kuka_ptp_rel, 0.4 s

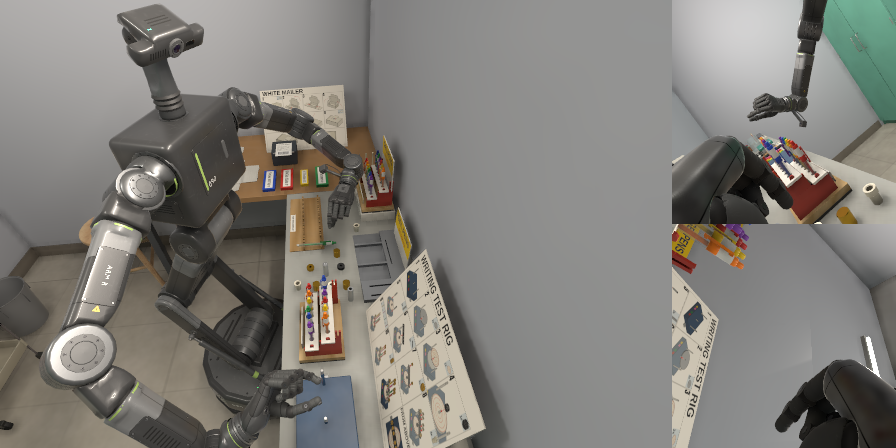R joints 39 71 -84 68 -136 -84 139, 458 -430 235, 97 21 16, -26 87 42, 9, tips 15 30 124, 16 64 125, 6 44 74, -10 41 66, -21 39 60. L joints 29 55 -52 99 132 -57 -86, 338 126 156, -9 -57 -82, 0 82 -57, 8, tips 15 -30 124, 16 -64 126, 7 -44 74, -10 -41 66, -22 -39 59. Torso joints 385. Base. Camera 599 -689 928, -21 71 -67, 97 25 -4

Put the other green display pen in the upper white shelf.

R: PTP_REL {A1 0.03, A2 0.05, A3 0.01, A4 0.05, A5 0.00, A6 0.03, A7 0.03}
R: GRIP(9.6)
L: PTP_REL {A1 -6.83, A2 3.13, A3 -0.01, A4 -8.15, A5 6.70, A6 -0.28, A7 -2.68}
L: GRIP(8.1)
